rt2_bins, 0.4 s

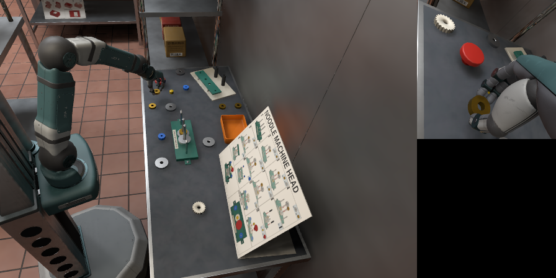R 513 300 52, 0 0 -100, 85 53 0, 26, tips 15 26 124, 24 66 125, 6 67 124. Base. Camera 193 -738 883, 36 58 -73, 89 -46 7

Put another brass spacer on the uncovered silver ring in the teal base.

0 128 68 160 127 129 102 226 128 128 128 128 128 128 128 128 128 128 128 128
